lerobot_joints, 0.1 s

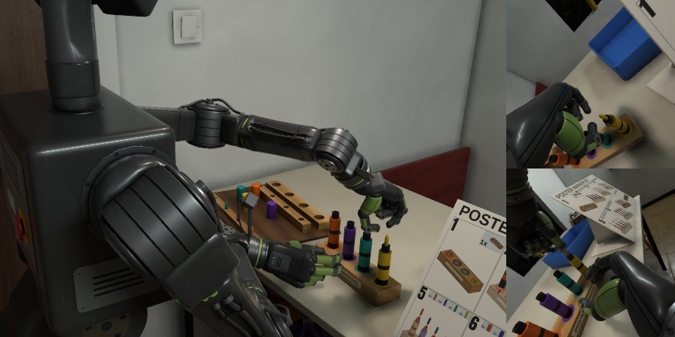R joints 32 -8 -74 76 131 107 -9, 505 34 844, 96 8 -28, 8 -100 -1, 33, tips 15 23 124, 24 70 125, 6 71 125, -10 40 66, -22 39 59. L joints 78 12 -84 83 39 -75 66, 590 -24 907, 10 4 -99, -99 13 -9, 8, tips 18 -31 106, 18 -63 108, 6 -44 72, -10 -40 64, -22 -39 58. Torso joints 391. Base. Camera -148 -699 1405, 50 79 -36, 85 -53 2
{"right_j1.pos": 32.2, "right_j2.pos": -8.1, "right_j3.pos": -73.9, "right_j4.pos": 75.9, "right_j5.pos": 131.1, "right_j6.pos": 107.0, "right_j7.pos": -8.6, "right_grip.pos": 34, "right_thumb_x.pos": 15.0, "right_thumb_y.pos": 22.8, "right_thumb_z.pos": 123.8, "right_index_x.pos": 23.9, "right_index_y.pos": 70.1, "right_index_z.pos": 124.8, "right_middle_x.pos": 6.5, "right_middle_y.pos": 70.9, "right_middle_z.pos": 125.1, "right_ring_x.pos": -9.7, "right_ring_y.pos": 40.0, "right_ring_z.pos": 66.0, "right_little_x.pos": -21.7, "right_little_y.pos": 38.6, "right_little_z.pos": 59.5, "left_j1.pos": 78.4, "left_j2.pos": 12.0, "left_j3.pos": -84.0, "left_j4.pos": 82.7, "left_j5.pos": 38.7, "left_j6.pos": -75.5, "left_j7.pos": 66.4, "left_grip.pos": 8, "left_thumb_x.pos": 17.5, "left_thumb_y.pos": -31.0, "left_thumb_z.pos": 106.1, "left_index_x.pos": 17.7, "left_index_y.pos": -63.3, "left_index_z.pos": 107.7, "left_middle_x.pos": 6.3, "left_middle_y.pos": -44.0, "left_middle_z.pos": 72.5, "left_ring_x.pos": -9.6, "left_ring_y.pos": -40.4, "left_ring_z.pos": 64.2, "left_little_x.pos": -21.6, "left_little_y.pos": -39.4, "left_little_z.pos": 58.4, "t1.pos": 390.8, "forward.pos": 0.0, "left.pos": 0.0, "turn_left.pos": 0.0}

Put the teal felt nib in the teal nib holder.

{"right_j1.pos": 32.1, "right_j2.pos": -8.1, "right_j3.pos": -73.9, "right_j4.pos": 75.8, "right_j5.pos": 131.1, "right_j6.pos": 107.0, "right_j7.pos": -8.5, "right_grip.pos": 34, "right_thumb_x.pos": 14.9, "right_thumb_y.pos": 22.9, "right_thumb_z.pos": 123.8, "right_index_x.pos": 24.0, "right_index_y.pos": 70.8, "right_index_z.pos": 124.8, "right_middle_x.pos": 6.4, "right_middle_y.pos": 71.2, "right_middle_z.pos": 125.0, "right_ring_x.pos": -9.7, "right_ring_y.pos": 40.3, "right_ring_z.pos": 65.4, "right_little_x.pos": -21.6, "right_little_y.pos": 38.6, "right_little_z.pos": 59.5, "left_j1.pos": 79.4, "left_j2.pos": 20.7, "left_j3.pos": -84.3, "left_j4.pos": 90.4, "left_j5.pos": 41.8, "left_j6.pos": -74.3, "left_j7.pos": 64.3, "left_grip.pos": 8, "left_thumb_x.pos": 17.2, "left_thumb_y.pos": -31.4, "left_thumb_z.pos": 106.9, "left_index_x.pos": 17.9, "left_index_y.pos": -62.5, "left_index_z.pos": 107.8, "left_middle_x.pos": 6.3, "left_middle_y.pos": -43.8, "left_middle_z.pos": 73.8, "left_ring_x.pos": -9.5, "left_ring_y.pos": -40.4, "left_ring_z.pos": 66.2, "left_little_x.pos": -21.3, "left_little_y.pos": -39.3, "left_little_z.pos": 58.6, "t1.pos": 391.3, "forward.pos": -0.2, "left.pos": -0.3, "turn_left.pos": 0.0}
